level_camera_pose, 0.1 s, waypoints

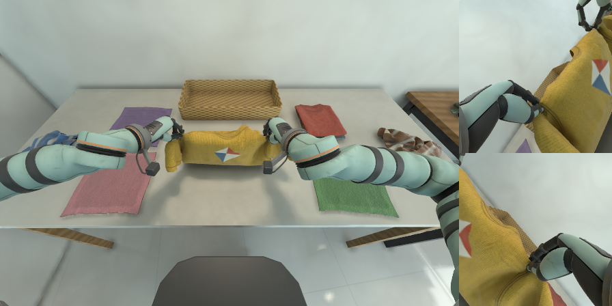R 113 361 328, -8 90 42, -17 -43 89, 0, tips 14 38 102, 19 46 105, 4 45 104. L -151 360 328, 19 90 39, -39 43 -81, 0, tips 18 -45 101, 18 -53 107, 4 -32 98. Base. Head 0 45. Camera 558, 0 80 60, 100 0 0
R528590332492590542483457589000t500500500i500500500m500500500 L462590332519590539461543419000t500500500i500500500m500500500 B500500500 E500500

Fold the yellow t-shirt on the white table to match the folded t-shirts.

R528599326492591540483459590000t506538469i497471481m500486492 L462599326518591536460540418000t503466469i497539477m500502499 E501500
